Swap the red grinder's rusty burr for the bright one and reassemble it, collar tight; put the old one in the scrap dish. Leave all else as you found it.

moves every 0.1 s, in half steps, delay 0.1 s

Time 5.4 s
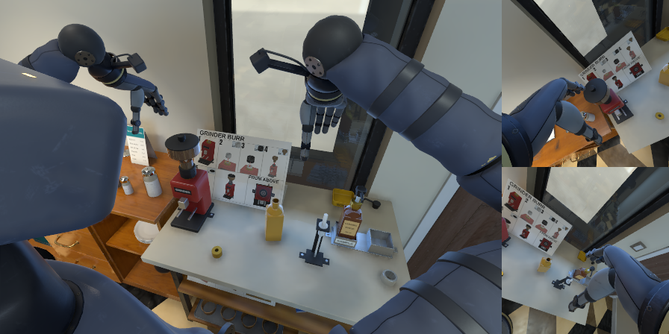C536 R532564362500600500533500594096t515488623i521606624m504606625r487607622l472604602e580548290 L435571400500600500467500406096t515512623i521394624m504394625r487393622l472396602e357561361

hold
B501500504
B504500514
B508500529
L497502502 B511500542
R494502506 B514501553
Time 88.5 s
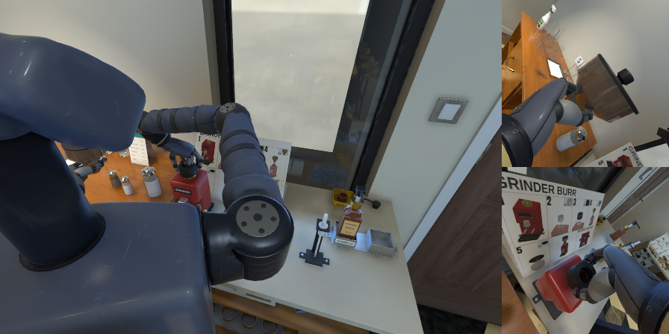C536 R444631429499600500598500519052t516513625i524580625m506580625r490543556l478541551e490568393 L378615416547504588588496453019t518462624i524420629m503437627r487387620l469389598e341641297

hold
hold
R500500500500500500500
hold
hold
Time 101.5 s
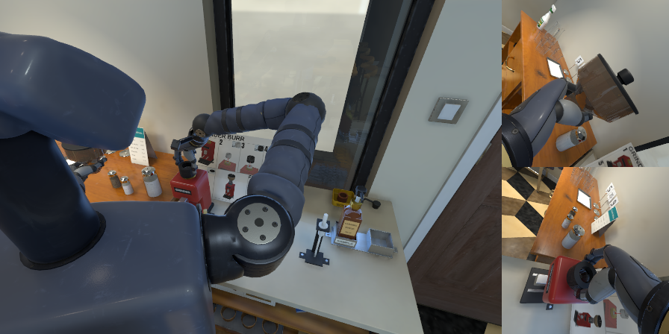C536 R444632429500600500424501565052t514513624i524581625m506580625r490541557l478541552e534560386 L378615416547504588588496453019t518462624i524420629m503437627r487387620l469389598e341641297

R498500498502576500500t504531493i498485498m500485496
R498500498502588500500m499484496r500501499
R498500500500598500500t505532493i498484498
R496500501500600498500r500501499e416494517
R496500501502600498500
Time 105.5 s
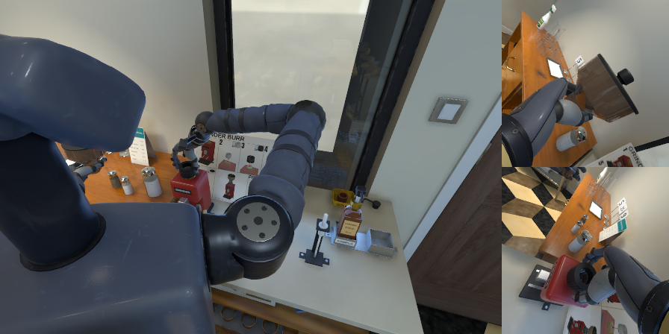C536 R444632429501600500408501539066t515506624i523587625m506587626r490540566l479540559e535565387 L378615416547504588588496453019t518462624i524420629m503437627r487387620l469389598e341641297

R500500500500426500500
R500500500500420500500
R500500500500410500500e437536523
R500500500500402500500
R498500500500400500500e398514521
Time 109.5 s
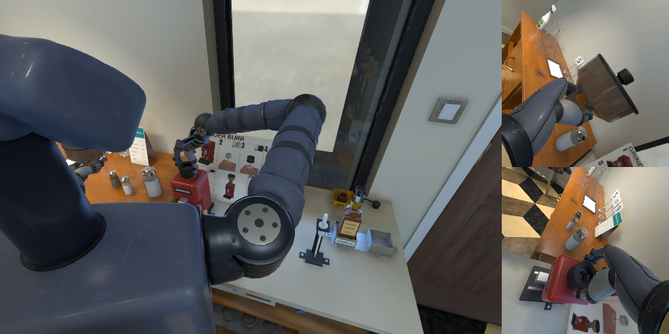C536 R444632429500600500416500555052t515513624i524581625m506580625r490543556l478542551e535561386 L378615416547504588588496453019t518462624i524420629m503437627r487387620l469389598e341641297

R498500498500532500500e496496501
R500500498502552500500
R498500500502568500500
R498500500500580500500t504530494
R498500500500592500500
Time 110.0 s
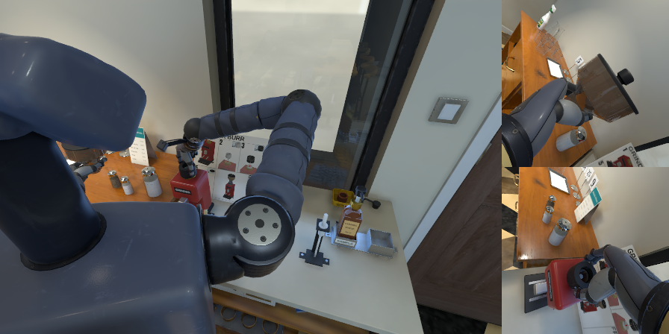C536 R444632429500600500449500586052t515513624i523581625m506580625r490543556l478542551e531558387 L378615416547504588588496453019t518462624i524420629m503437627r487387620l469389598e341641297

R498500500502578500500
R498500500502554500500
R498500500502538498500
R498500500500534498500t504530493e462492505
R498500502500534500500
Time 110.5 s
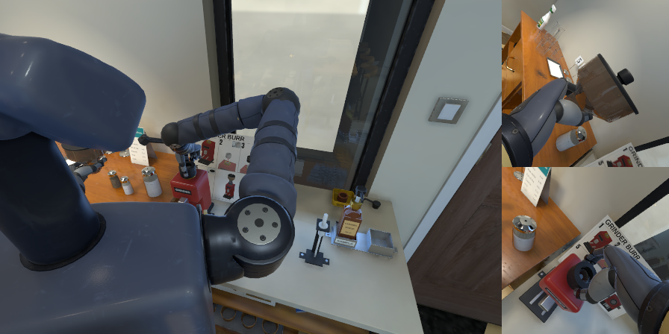C536 R444633429500600500504500600052t514513624i523580625m506580625r490543556l478542551e520558390 L378615416547504588588496453019t518462624i524420629m503437627r487387620l469389598e341641297

R498500502502534500500
R498500502500534500500t505532493i498484498m501486497
R498500502500534498500
R498500502500532498500
R498500502500532500500
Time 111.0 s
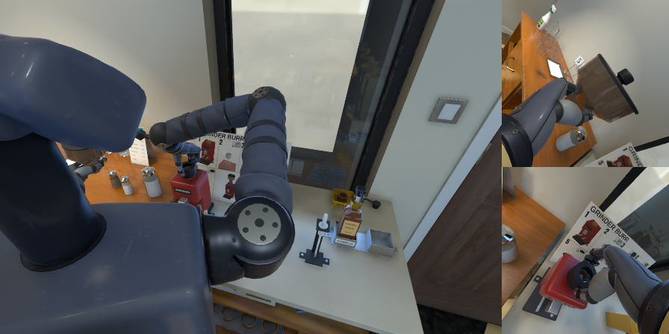C536 R444633429500600500535500594052t515513624i523580626m506580625r490543556l478542551e511558391 L378615416547504588588496453019t518462624i524420629m503437627r487387620l469389598e341641297

R498500502500534500500
R498500502500536500500t504530493i499485497m500487497e466502502
R498500502500554500500
R498500502500580498500
R498500502500596498500e428530500
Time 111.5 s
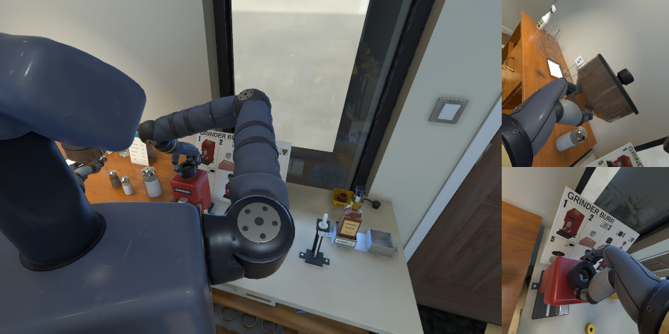C536 R444633429500600500570500571052t514513624i524580625m506580625r490543556l478542551e502559392 L378615416547504588588496453019t518462624i524420629m503437627r487387620l469389598e341641297

R498500502500598500500
R500500502500570500500t506529494i498486498m500488497
R500500502500530498500
hold
R500500502500502500500
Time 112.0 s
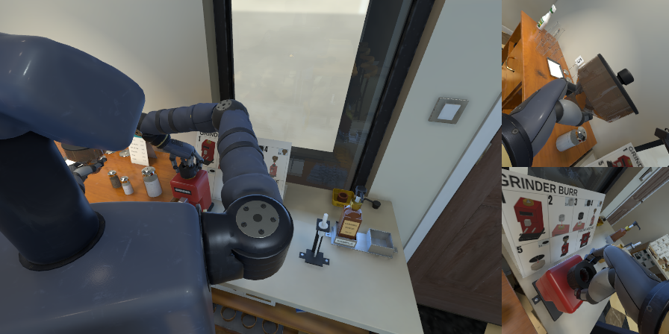C536 R444633429501600500598499520052t514513624i524580625m505581625r490543556l478542551e489566392 L378615416547504588588496453019t518462624i524420629m503437627r487387620l469389598e341641297

hold
R500500500
hold
R500500502
hold
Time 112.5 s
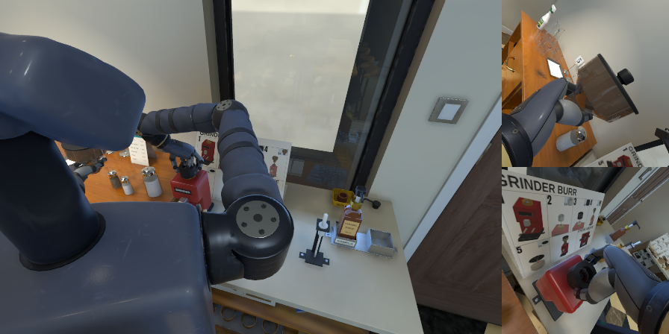C536 R444633429500600501598500519052t515513624i524581625m505581625r490543556l478542551e489566392 L378615416547504588588496453019t518462624i524420629m503437627r487387620l469389598e341641297

hold
Rt503515498i499492499m500493499
R501500504t500499500i500499500m500499500
R501500504500498500500t500498500i500502500m500502500
R500500502500490500500t500498500i500503500m500503500
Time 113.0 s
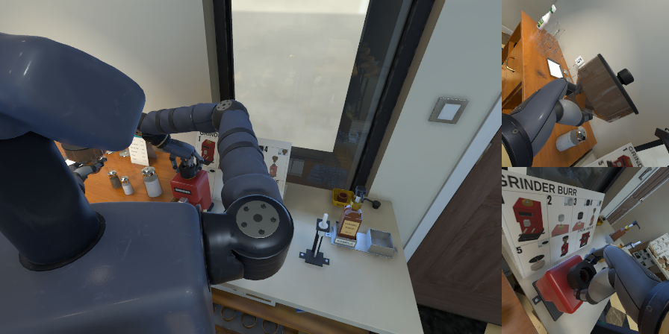C536 R444633429500600501598500520055t514511624i524581625m505581626r490543556l478542551e489566392 L378615416547504588588496453019t518462624i524420629m503437627r487387620l469389598e341641297

R500500502498452500500t501497500i500504500m500504500
R500500502498414498500t501493500i500506500m500506500r500499502l500499501
R502498498500398498500t501495500i500503500m501504500r500496504l500500503e570466500
R503498497500394500500t500498500m501502500r500499505l500499504
R502500498498394500500t500501500r500499503e589476494
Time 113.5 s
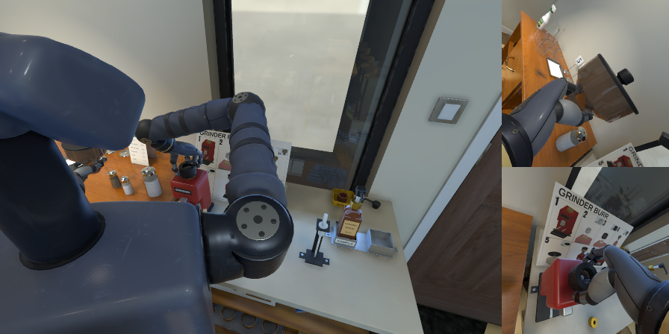C536 R444633430501600500566499575067t515505624i524587625m506588625r490541559l478541553e499562393 L378615416547504588588496453019t518462624i524420629m503437627r487387620l469389598e341641297

R500500500498396500500r500501505l501498505
R500500500500396500500l501498503e593494487
R502500500500396502500l501499503
R502498500498398502500r500500502l500500502e584506481
R502498500498402500500e561500482
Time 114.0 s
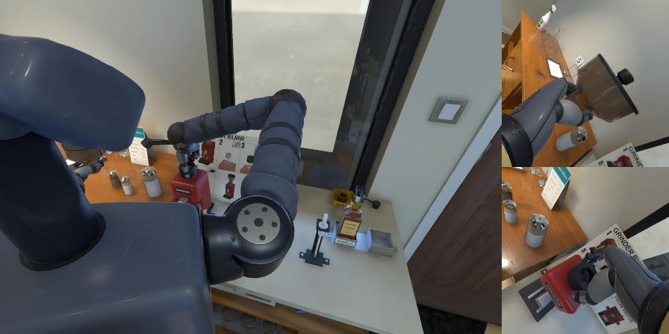C536 R444633429501600500472500596066t515506624i524587625m506587625r490541564l479539558e524559390 L378615416547504588588496453019t518462624i524420629m503437627r487387620l469389598e341641297

R500498502500416500500r500499501l500500501e538498487
R500500502498430502500r500499501
R500500502498438502500
R500500502500438502500
R500498502500436502500e512566508
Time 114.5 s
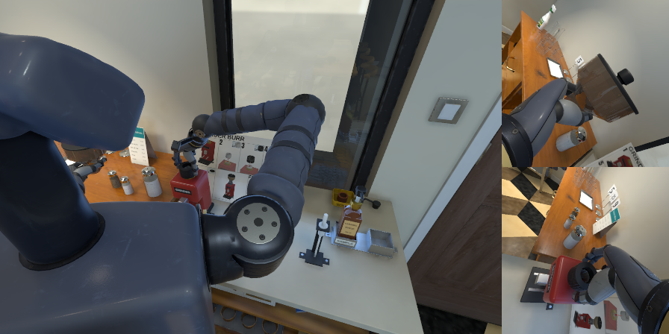C536 R444633429501600500415501553066t515506624i524587625m506587625r490540566l478539560e534561386 L378615416547504588588496453019t518462624i524420629m503437627r487387620l469389598e341641297

R500500502500434500500e506582509
R502502502500430500500
R500500500500420500500
R500500500500410500500
R500500500500402498500e421524522
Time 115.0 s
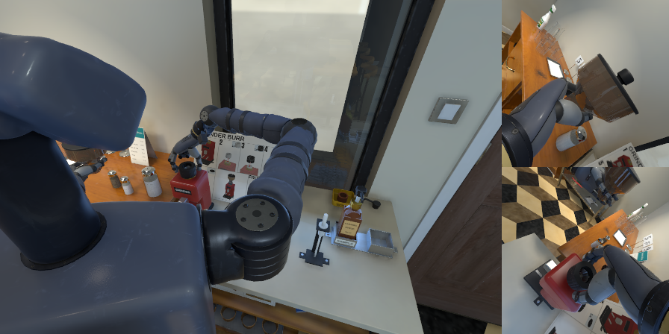C536 R444633429500600500401501487066t515506624i524587625m506587625r490540566l478539560e533577389 L378615416547504588588496453019t518462624i524420629m503437627r487387620l469389598e341641297

R500500500500396498500
R498500500500394500500
R498500498500398498500e379498507
R500498498500434498500
R500498500502476498500
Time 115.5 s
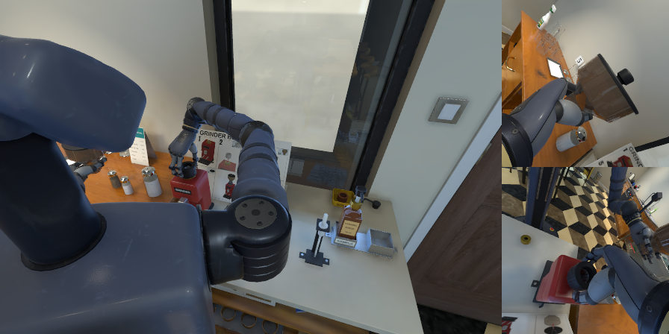C536 R443633429499600499451499413066t515506624i524587625m506587625r490540566l478539560e506582394 L378615416547504588588496453019t518462624i524420629m503437627r487387620l469389598e341641297

hold
hold
hold
hold
Rt500508500i500492500m500492500
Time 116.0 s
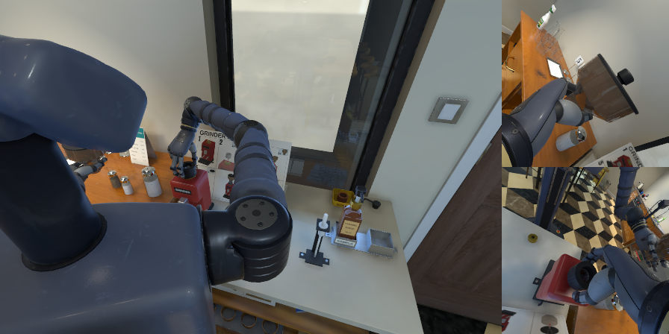C536 R444633429500600500455500411066t515506624i524587625m506587625r490540566l478539560e502581394 L378615416547504588588496453019t518462624i524420629m503437627r487387620l469389598e341641298

Rt500513500i500488500m500488500
R502500500500502500500i500488500m500488500
R500500500500510500500t500501500i500499500m500500499
R502500500500542500500t501514498i499494499m500495498r500500499l500500499
R502500502502576500500t503529494i498488498m500488496r500500497l501500497e595498495
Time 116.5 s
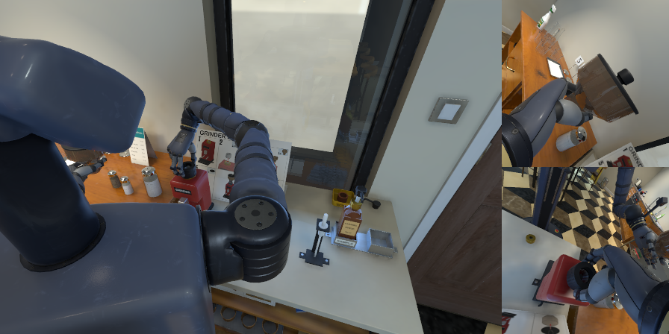C536 R443633429501600500448501414055t515511624i524581626m506581626r490540566l478539560e503581394 L377615416547504588588496453019t518462624i524420629m503437627r487387620l469389598e341641297

R502500500500592502500t504539490i498482497m500483495
R502498500500596502500t504536491i498481497r500500497e603492483
R500498498500596502500t504537490i498479496m499480495r500500497l501500498
R500498498500594502500l500500498e577468478 Le500502500
R500498498500586502500r500500497l500500498
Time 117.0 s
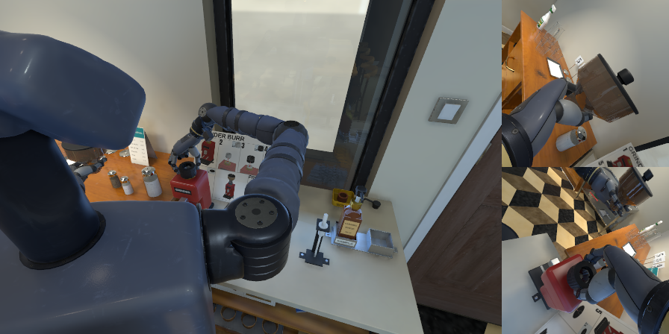C536 R444633430501600500401501484052t515514624i524580625m506580625r490540562l479539556e528580391 L378615416547504588588496453019t518462624i524420629m503437627r487387620l469389598e341641297

R500498498502578502500m500481495r500500497l500500498e533442484
R500498498502572502500
R500498498500568502500t504538489r500501497l500501498
R498498498500564500500e490444494
R498498498500564500500
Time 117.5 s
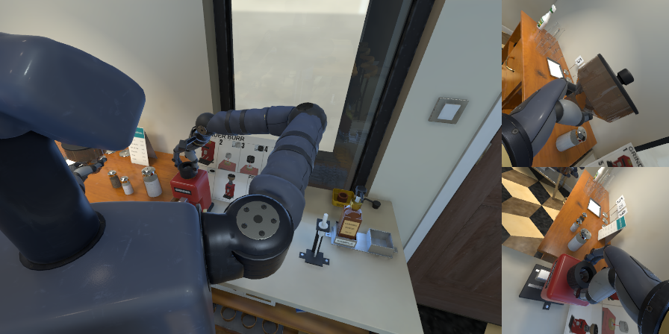C536 R444633429501600500414500552052t515514624i524580625m505580625r490540558l479540553e536566387 L378615416547504588588496453019t518462624i524420629m503437627r487387620l469389598e341641297

R498498498500568500500t504538490r499501499l500501499
R498498498500572500500e469482507
R498500500502580500500
R498500500502588500500r500502499l500501499e440490516
R498498500502582500500
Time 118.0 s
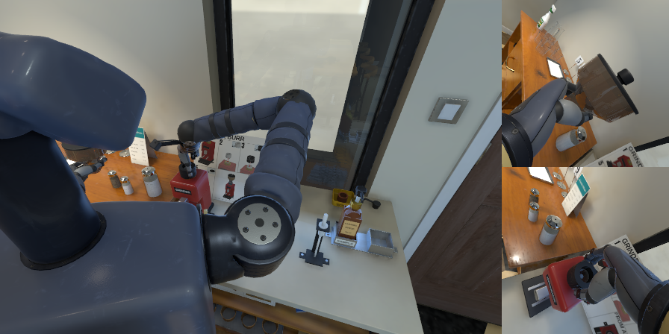C536 R444633429500600500467500594052t514513624i524580625m506580625r490541557l478541552e529558388 L378615416547504588588496453019t518462624i524420629m503437627r487387620l469389598e341641297

R498498500502566500500
R498498500502556500500e446496508
R498498500500554498500
R498498500500554498500
R500498500502554500500
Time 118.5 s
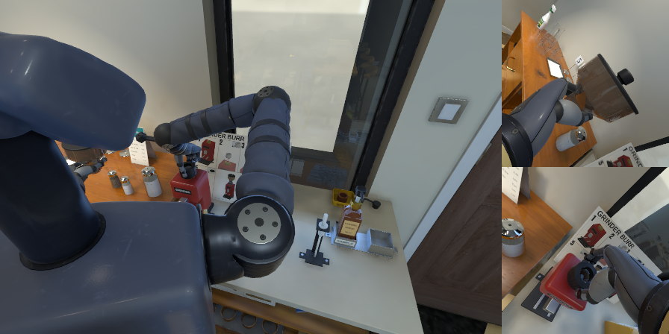C536 R444633429500600500525500597052t511514624i524580625m506580625r490543556l478542551e514557391 L378615416547504588588496453019t518462624i524420629m503437627r487387620l469389598e341641297

R500498500502544500500t511538490
R502498500500530498500e469500501
R502498498500498500500t516538490i497481497
hold
Rt516539489
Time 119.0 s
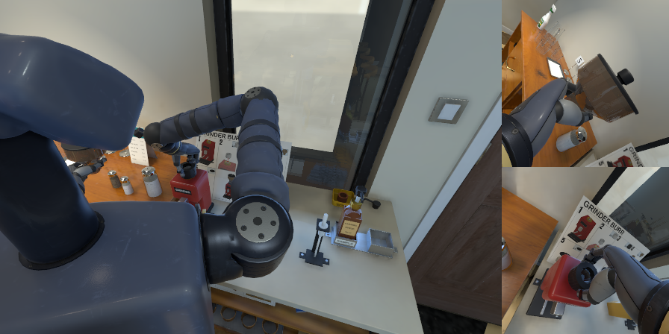C536 R443633429500600500543500590052t509514624i525579625m507581625r490543556l478542551e507558392 L377615416547504588588496453019t518462624i524420629m503437627r487387620l469389598e341641297

R500500500
hold
Rt513534492i497483497m499482496
Rt506514499i498493500m499492499
Rt500499500i500501500m500501500
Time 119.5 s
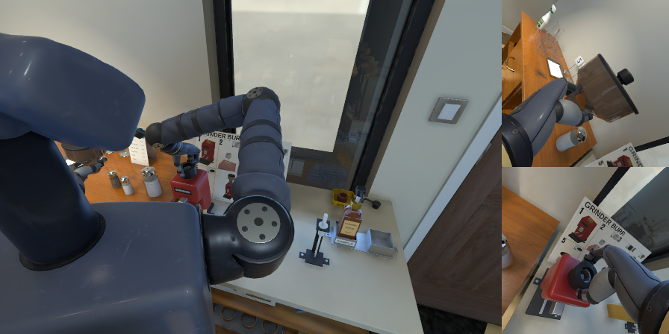C536 R444633429500600500543500591052t510513624i525579625m507581626r490543556l478542551e508558392 L378615416547504588588496453019t518462624i524420629m503437627r487387620l469389598e341641297

Rt500498500i500502500m500502500
Rt500497500i500503500m500503500
Rt501497500i500504500m500504500
R502496500t503490500i500509500m500509500r500498504l501498502
R502480500t504484500i499516500m500516500r500499503l500499503
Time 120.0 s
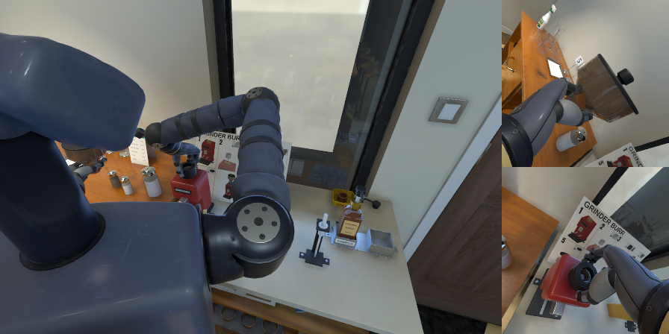C536 R444633429500600500544500590061t510509624i525584626m507585626r490543556l478542551e508558392 L378615416547504588588496453019t518462624i524420629m503437627r487387620l469389598e341641297

R502460498r500498507l501498506 L502498500
R506446492t502492500m499507499l500499504 L517498504500502500500
R519442485500498500500t502498500r500500504 L539498509500504500500
R540442470500496500500r500500502l500500502 L567496515502508500500e533518536
R563442455500496500500r500500502 L591496520502510498500e544520547
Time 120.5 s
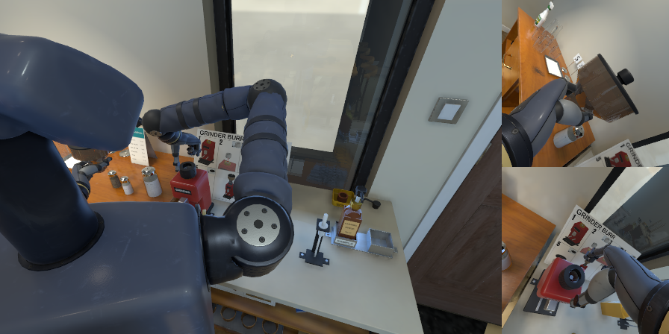C536 R446621427500600501543499590090t514494624i524599626m506599625r490541563l478540557e512553390 L383615418549504587587496451019t518462624i524420629m503437627r487387620l469389598e343643300

R576444446500496500500 L602494524502512498500e553522553
R579448443498496500500r500500502l501500501 L604496525502512500500e559520552
R579452441498496498500r500499501 L602498526500512500500e561516552
R577454441498496498500l500500501 L602496526500512498500e561512550
R565464450500496498500l500499501 L602498524502512498500e562510547
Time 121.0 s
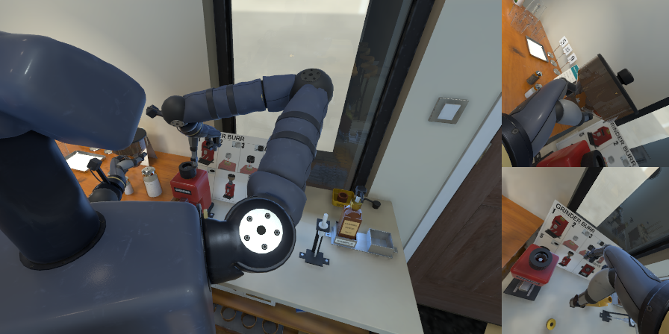C536 R467606412500600501539499592090t515494624i524599626m506599625r490540566l479540559e534545381 L412614424559502581581495442019t518462624i524420629m503437627r487387620l469389598e358648313

R547474465 L602500524502512498500e561506543
R526484480498498498500 L602502526502512498500e563502541
R509494494 L600506526502512498500e564500539
L591512522502512498500e558500530
R500500500 L576516519500510500500
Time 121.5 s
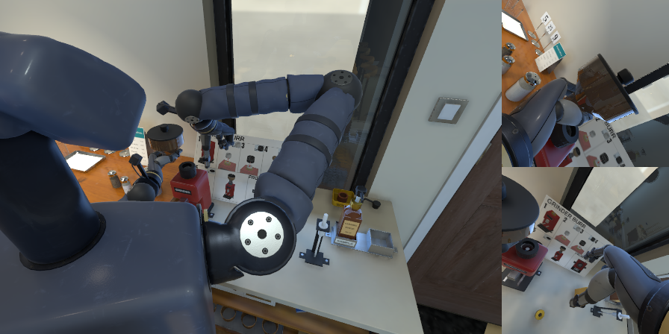C536 R476601405500600500537500593090t515494624i524599626m506599625r490540566l479539560e546544374 L440615430567499574574494433019t518462624i524420629m503437627r487387620l469389598e376650325

L550520511500506500500
L523524503500504500500
L506520499
L498510500
L498502500
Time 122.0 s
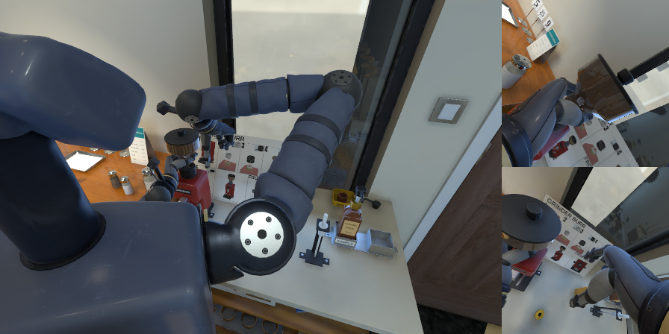C536 R476601405500600500538500593090t515494624i524599626m506599625r490540566l479539560e546544374 L450620432571499571571494429019t518462624i524420629m503437627r487387620l469389598e385650326

hold
hold
hold
hold
hold
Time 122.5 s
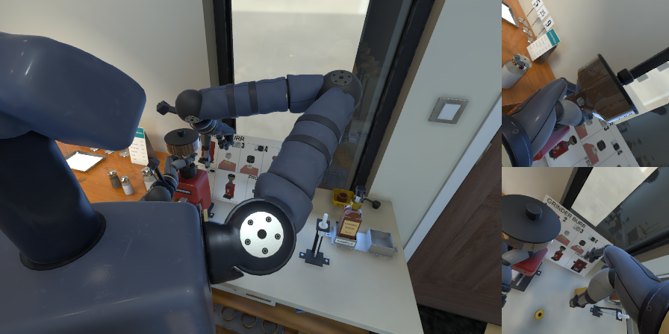C536 R476601405500600500538500593090t515494624i524599626m506599625r490540566l479539560e546544374 L450620432571499571571494429019t518462624i524420629m503437627r487387620l469389598e385651326

L500500500
L500504500
L500508500
L500510500
L500510500
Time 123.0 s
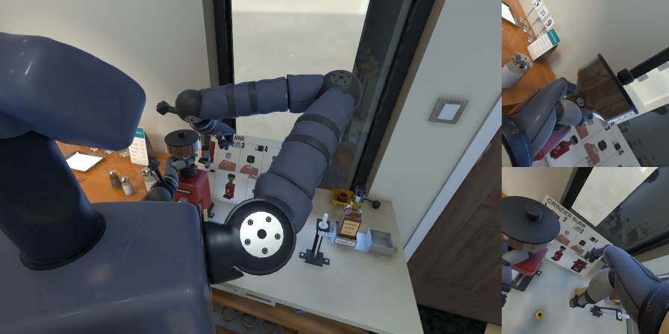C536 R476601405500600500538500593090t515494624i524599626m506599625r490540566l479539560e546544374 L450621433571499571571495430019t518462624i524420629m503437627r487387620l469389598e385651326

L500510498
L500510498
L500510500e495500497
L500510500e496500499
hold
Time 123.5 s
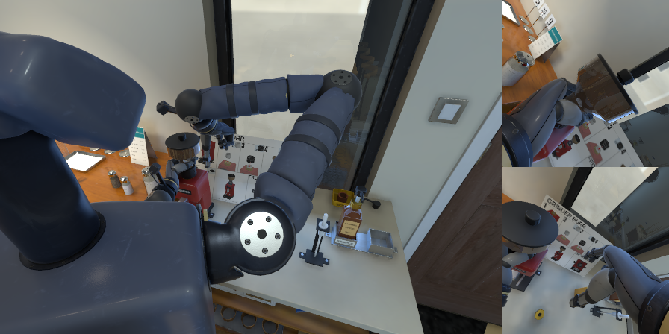C536 R476601405500600500538500593090t515494624i524599626m506599625r490540566l479539560e546544374 L450624433571499571571495430018t518462624i524420629m503437627r487387620l469389598e385651324

hold
L500504500
hold
L498504500500500498500t502484495i499510500m500504499
Lt501493498i500504500m500502500l500499500
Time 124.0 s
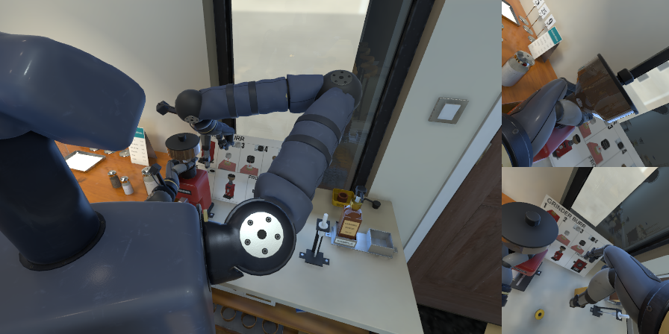C536 R476601405500600500538500593090t515494624i524599626m506599625r490540566l479539560e546544374 L450625432571499571571495429019t518462624i524420629m503437627r487387620l469389598e385651324

Lt500501500i500499500m500499500
Lt500502500i500499501m500498500
Lt500502500i500497501m500497500
L496502501t501502500i500497500m499495500l500501501
Lt500518500i499490499m499483499r500502501l501503503
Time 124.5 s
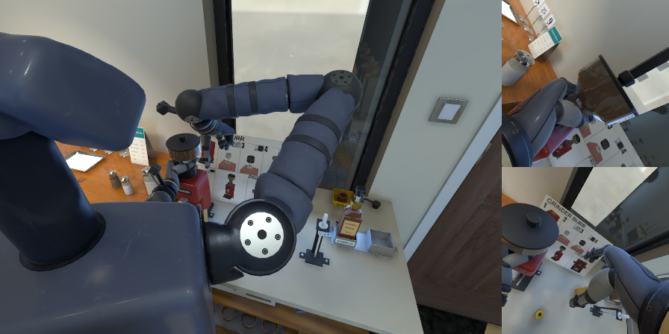C536 R476601405500600500538500593090t515494624i524599626m506599625r490540566l479539560e546544374 L450625432571498571571495429027t517467625i524414629m504436627r487387620l469389598e385652324

L496502501500502500500t499534499i498484497m500467497r501504501l502503503
L498500498t499544496i498478494m501469497r501505502l502505503
L497498497t499532497i498484495m501473498
L495500495t499516498i499492497l501502501
L487500489r500501500
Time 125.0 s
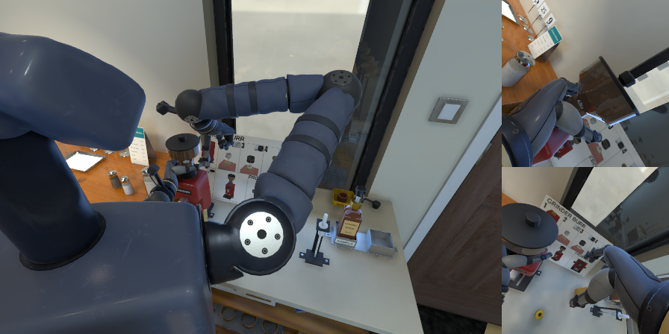C536 R476601405500600500538500593090t515494624i524599626m506599625r490540566l479539560e546544374 L449625432571498570570495429096t516511623i521398625m504397625r487392622l472397603e384652324

L481500480i500497499l500498499
L465500465
L450500450m500500501e445506457
L439496438497500505500i500497499e422496456
L434488435492500512500
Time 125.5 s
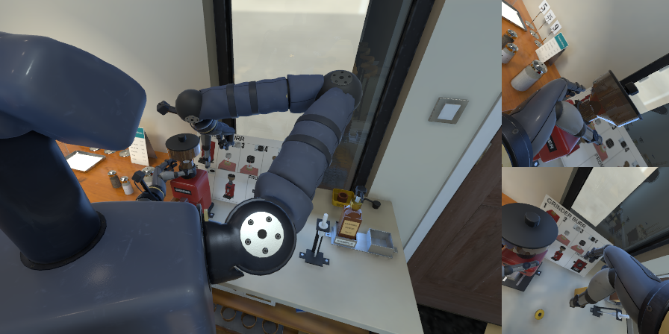C536 R476601405500600500537500593090t515494624i524599626m506599625r490540566l479539560e546544374 L439625423571499570570495429096t515513623i521397625m504393625r487393621l472396602e376653317

L432482438491500516500
L435478441490502519500e411468471
L448480450491502516500e424466481
L461482466494500512500e447474485
L479490482e473486492
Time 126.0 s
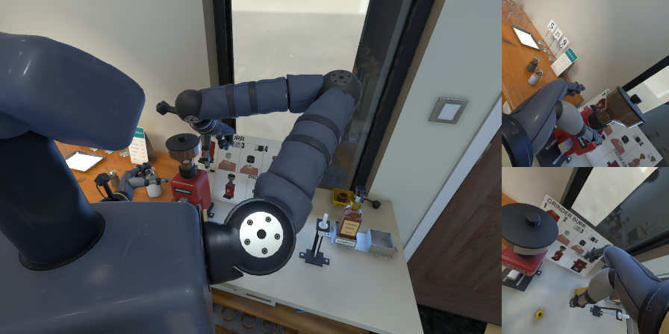C536 R475601405500600500537500593090t515494624i524599626m506599625r490540566l479539560e546544374 L422621408570515569570499429096t515513623i521395624m504393626r487393621l472396602e353647308

L492496494
hold
hold
hold
hold
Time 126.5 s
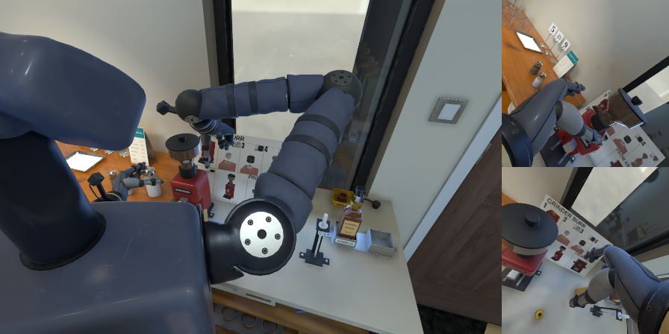C536 R476601405500600500538500593090t515494624i524599626m506599625r490540566l479539560e546544374 L420620406570516569570500429096t515513623i521395624m504393626r487393621l472396602e349645307

hold
hold
hold
hold
hold
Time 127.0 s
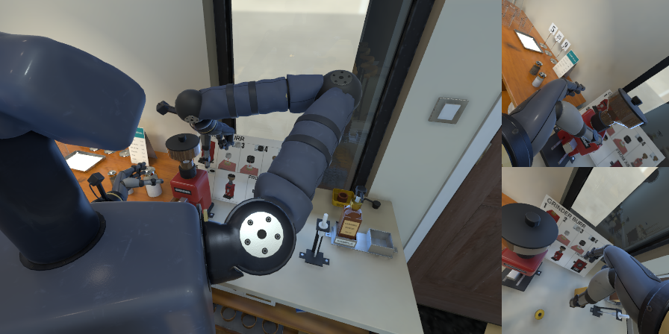C536 R476601405500600500538500593090t515494624i524599626m506599625r490540566l479539560e546544374 L421620406570516569570500429096t515513623i521395624m504393626r487393621l472396602e349645307

hold
hold
hold
hold
hold
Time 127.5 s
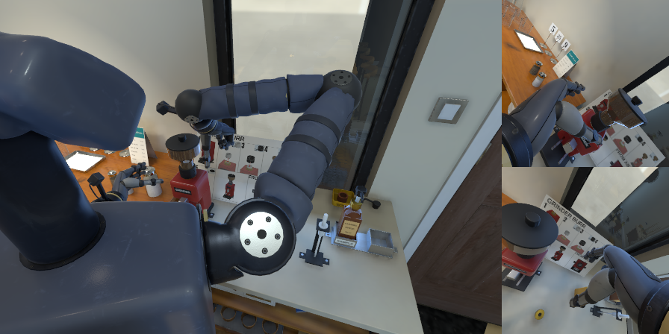C536 R476601405500600500537500593090t515494624i524599626m506599625r490540566l479539560e546544374 L421620406570516569570500429096t515513623i521395624m504393626r487393621l472396602e349645307

hold
